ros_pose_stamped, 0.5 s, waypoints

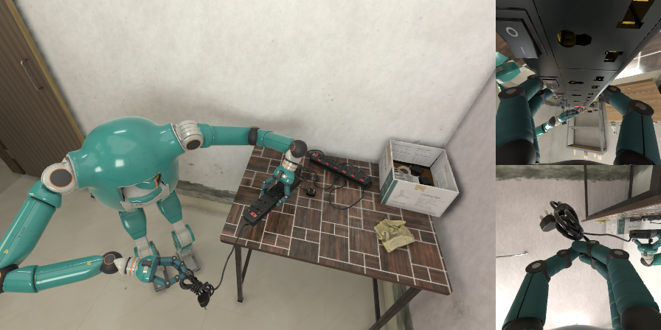R 506 12 74, 55 81 -21, -83 56 1, 0, tips 0 -6 143, 12 -1 139, -12 8 144. L 401 450 98, 14 -56 -82, 97 23 1, 62, tips 0 37 145, 12 -42 147, -12 -41 146. Camera 977 -9 972, -63 37 -68, 51 86 0
right_pose: {position: {x: 0.5060, y: 0.0121, z: 0.0745}, orientation: {x: -0.360, y: 0.691, z: 0.297, w: 0.552}}
right_gripper: {position: 0.0000}
right_thumb: {thumb_x: 0.0000, thumb_y: -0.0057, thumb_z: 0.1426}
right_index: {index_x: 0.0115, index_y: -0.0010, index_z: 0.1388}
right_middle: {middle_x: -0.0115, middle_y: 0.0079, middle_z: 0.1445}
left_pose: {position: {x: 0.4009, y: 0.4501, z: 0.0979}, orientation: {x: 0.594, y: 0.745, z: -0.187, w: 0.240}}
left_gripper: {position: 0.0616}
left_thumb: {thumb_x: 0.0000, thumb_y: 0.0375, thumb_z: 0.1451}
left_index: {index_x: 0.0115, index_y: -0.0418, index_z: 0.1465}
left_middle: {middle_x: -0.0115, middle_y: -0.0407, middle_z: 0.1462}

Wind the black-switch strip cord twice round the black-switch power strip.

right_pose: {position: {x: 0.5040, y: 0.0129, z: 0.0705}, orientation: {x: -0.381, y: 0.735, z: 0.256, w: 0.500}}
right_thumb: {thumb_x: 0.0000, thumb_y: 0.0043, thumb_z: 0.1375}
right_index: {index_x: 0.0115, index_y: -0.0057, index_z: 0.1359}
right_middle: {middle_x: -0.0115, middle_y: -0.0067, middle_z: 0.1367}
left_pose: {position: {x: 0.4014, y: 0.4630, z: 0.0361}, orientation: {x: 0.599, y: 0.748, z: -0.174, w: 0.227}}
left_gripper: {position: 0.0470}
left_thumb: {thumb_x: 0.0000, thumb_y: 0.0073, thumb_z: 0.1361}
left_index: {index_x: 0.0115, index_y: -0.0246, index_z: 0.1445}
left_middle: {middle_x: -0.0115, middle_y: -0.0088, middle_z: 0.1377}
